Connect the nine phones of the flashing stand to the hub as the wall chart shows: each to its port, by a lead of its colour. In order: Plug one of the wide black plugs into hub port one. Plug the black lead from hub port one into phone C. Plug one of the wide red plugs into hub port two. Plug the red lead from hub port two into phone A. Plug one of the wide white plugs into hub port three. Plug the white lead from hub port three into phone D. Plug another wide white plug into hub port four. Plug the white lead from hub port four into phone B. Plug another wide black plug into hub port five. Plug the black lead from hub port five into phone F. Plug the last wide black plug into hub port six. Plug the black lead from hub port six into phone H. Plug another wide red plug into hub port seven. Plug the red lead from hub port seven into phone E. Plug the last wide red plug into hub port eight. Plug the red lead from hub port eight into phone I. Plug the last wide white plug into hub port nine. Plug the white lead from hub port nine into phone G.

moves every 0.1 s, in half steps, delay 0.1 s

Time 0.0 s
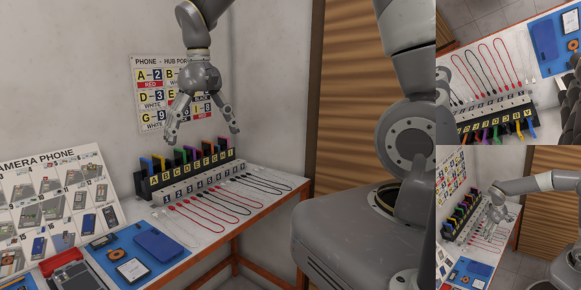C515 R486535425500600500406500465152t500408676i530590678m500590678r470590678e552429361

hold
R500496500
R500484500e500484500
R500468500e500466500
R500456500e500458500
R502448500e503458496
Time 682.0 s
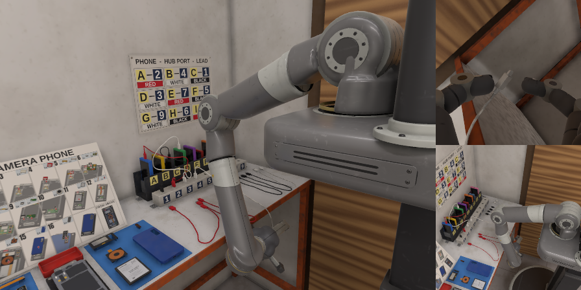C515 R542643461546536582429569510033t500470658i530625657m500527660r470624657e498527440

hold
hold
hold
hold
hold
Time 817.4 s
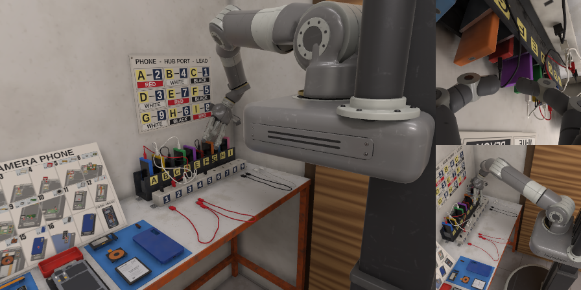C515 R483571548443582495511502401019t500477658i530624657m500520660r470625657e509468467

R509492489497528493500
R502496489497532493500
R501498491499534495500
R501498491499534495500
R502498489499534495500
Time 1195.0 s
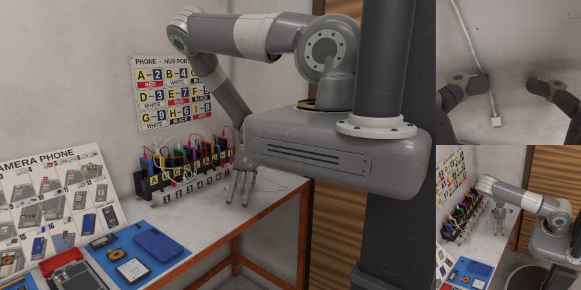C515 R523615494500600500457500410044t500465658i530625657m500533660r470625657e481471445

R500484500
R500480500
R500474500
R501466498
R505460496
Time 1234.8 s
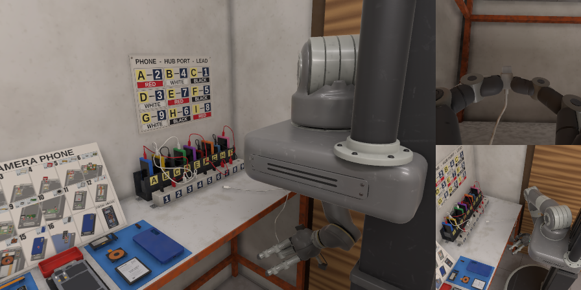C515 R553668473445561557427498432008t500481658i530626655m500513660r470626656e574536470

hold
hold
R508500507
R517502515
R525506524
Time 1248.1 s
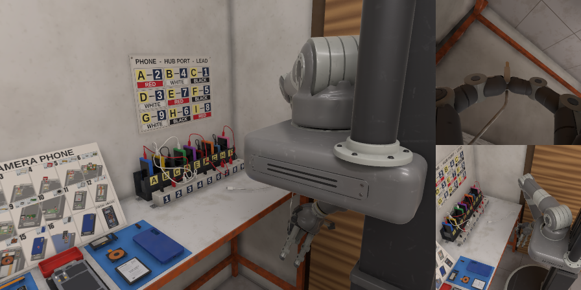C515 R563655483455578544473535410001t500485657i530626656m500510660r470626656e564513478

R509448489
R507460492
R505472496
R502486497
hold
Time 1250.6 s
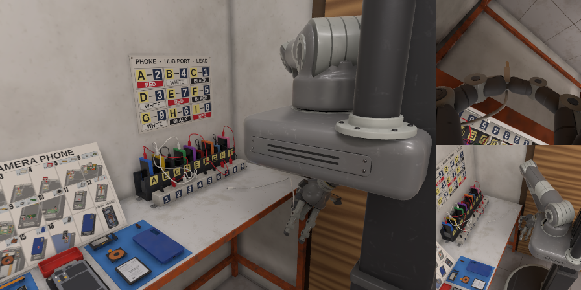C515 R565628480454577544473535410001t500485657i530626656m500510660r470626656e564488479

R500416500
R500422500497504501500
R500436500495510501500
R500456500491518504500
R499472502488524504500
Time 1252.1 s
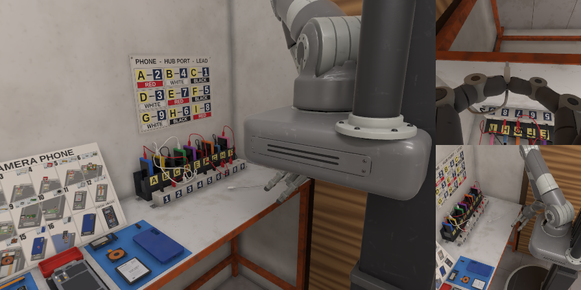C515 R566602481479588543418508443001t500485657i530626656m500510660r470626656e554449470

R497494501492534502500
R499494502492534502500
R502492501493534503500
R500492500495536501500
R498492499495536501500
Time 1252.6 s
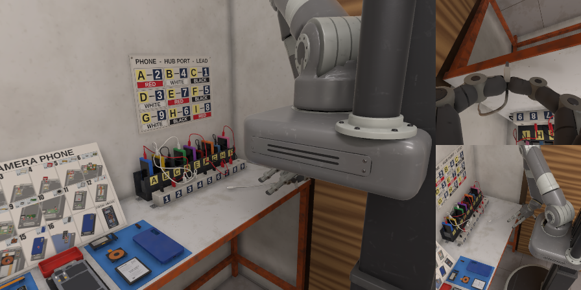C515 R566600481491591542404503473001t500485657i530626656m500510660r470626656e551443467

R497492501495534501500
R502490501496534502500
R500486500496532502500
R499470502495526501500
R499452502493520500500
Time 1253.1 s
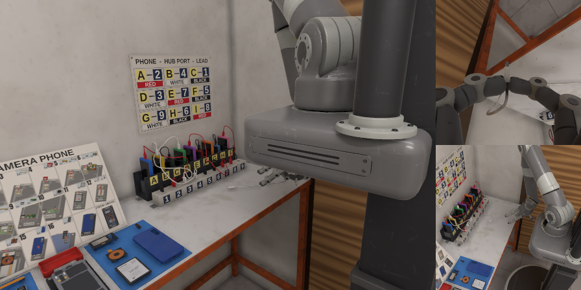C515 R566597481502592538400500505001t500485657i530626656m500510660r470626656e546438463

R499430502490512501500
R496414502487506502500
R495410504486502501500
R498414503487500502500
R500422504488498500500
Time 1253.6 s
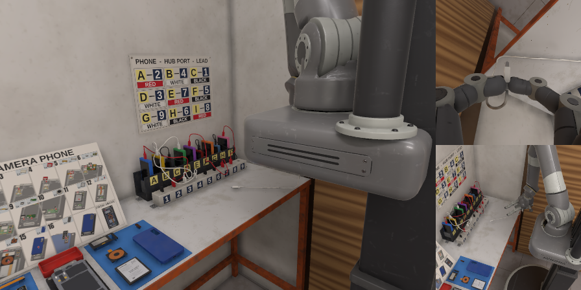C515 R565576481504596529401500514001t500485657i530626656m500510660r470626656e549416443

R501432505490498501500
R500438504490498501500e558464435
R500436504490498501500e540470438
R497424505489498503500e518470431
R494408506489498503500
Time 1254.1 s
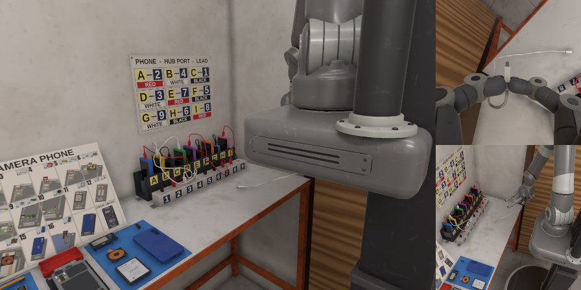C515 R565556482503598520401501513001t500485657i530626656m500509660r470626656e563403422

R490404508489498503500
R491406511492498502500
R490410513495496501500
R490412513495496501500
R489412514495496501500
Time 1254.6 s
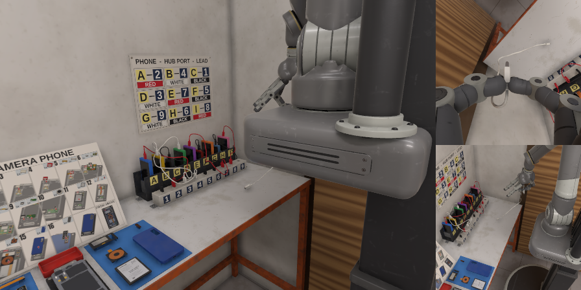C515 R563530484502599513401500510001t500485657i530626656m500509660r470626656e558396402

R489414514496496500500
R487420518497496501500
R484430523497494501500
R475452534500492500500
R470474543502492501500
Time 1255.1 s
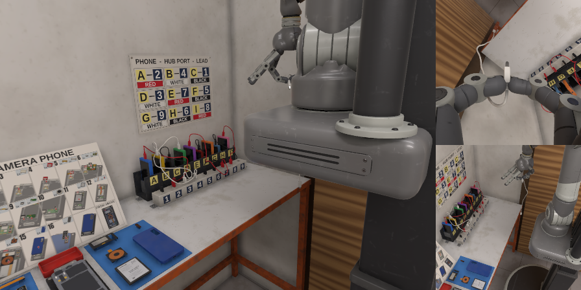C515 R558509488501599511400500506001t500485657i530626656m500509660r470626656e553394393

R480490530
R493496512
hold
hold
hold
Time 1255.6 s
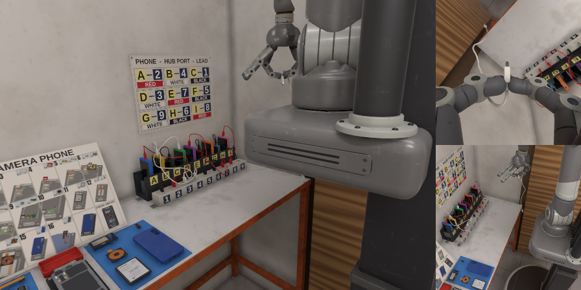C515 R555506493500599512400500503001t500485657i530626656m500510660r470626656e554395396

hold
R479508527504494500500
R457518556509488501500
R450524568509488501500
R454528568510490499500
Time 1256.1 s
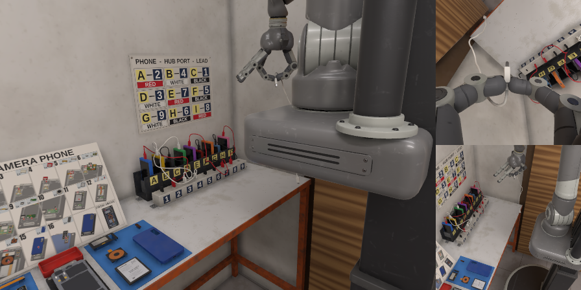C515 R548509502499599516400499498001t500485657i530626656m500510660r470626656e556396401

R462538563512490500500
R468550560513492501500
R478566559518496501500e515522560
R487576560520498502500
R491582558520498502500
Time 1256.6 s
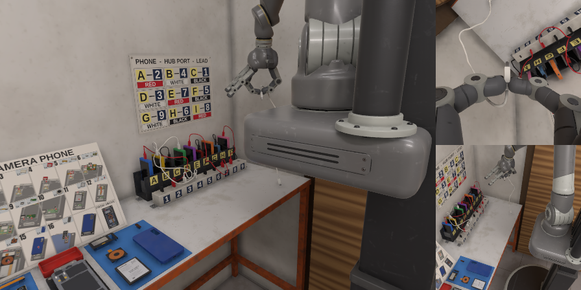C515 R540524519498596526400500491001t500485657i530626655m500509660r470626656e559401419

R490584555520498502500
R489582554520496502500
R492578551517492503500
R497570545514486504500
R498564538513480505500
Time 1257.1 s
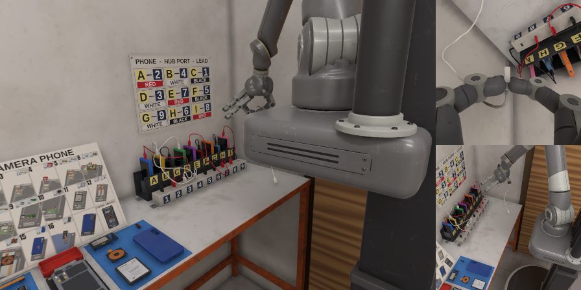C515 R537546535494592540401499486001t500485657i530626656m500509660r470626656e559411438

R499558532509472508500
R499552529507466509500
R501550529508464510500
R500550528511464509500
R500550528511466509500
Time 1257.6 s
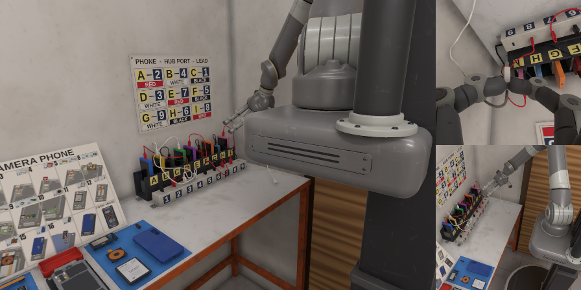C515 R536562544475588542409494458001t500485657i530626656m500510660r470626656e577427451

R500548528510466511500
R502544524510470511500
R504536521511476509500
R501524514509482505500
R499516509505488503500
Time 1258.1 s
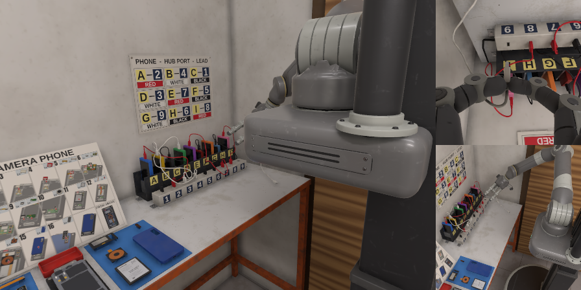C515 R535574550458582539425493434001t500485657i530626656m500509660r470626656e603454456

hold
R502502501501500503500
hold
hold
hold
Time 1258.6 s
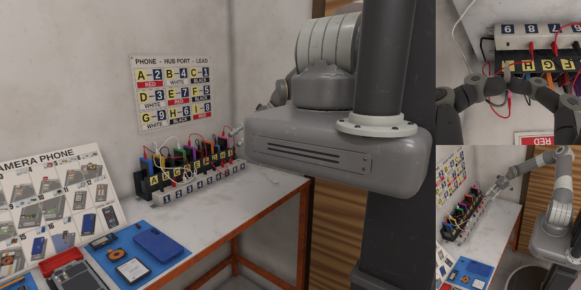C515 R535575551455580539428493431001t500485657i530626655m500510660r470626656e608460456

hold
hold
hold
hold
hold
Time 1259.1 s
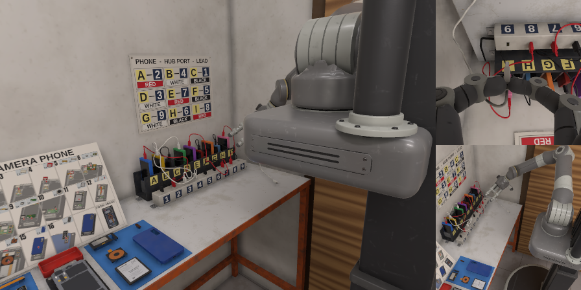C515 R535575551455580539428493431001t500485657i530626655m500510660r470626656e608460456

hold
hold
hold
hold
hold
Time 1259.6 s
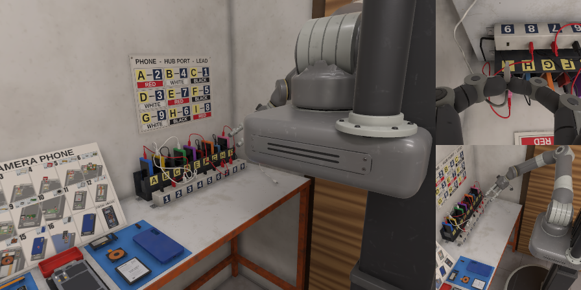C515 R535575551455580539428493431001t500485657i530626655m500510660r470626656e607460456

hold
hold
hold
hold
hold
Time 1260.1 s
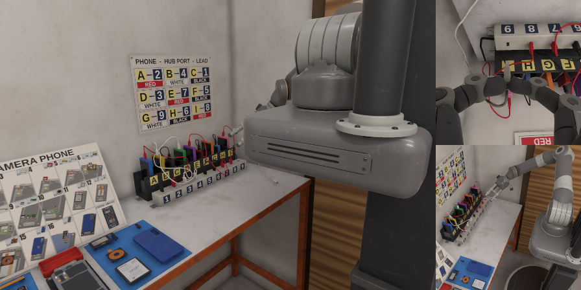C515 R535575551455580539428493431001t500485657i530626655m500510660r470626656e607460456

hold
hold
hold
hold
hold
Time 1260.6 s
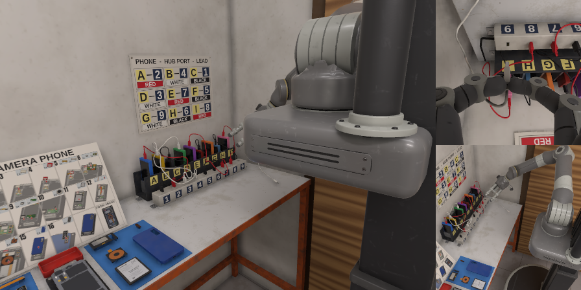C515 R535575551455580539428493431001t500485657i530626655m500510660r470626656e607460456

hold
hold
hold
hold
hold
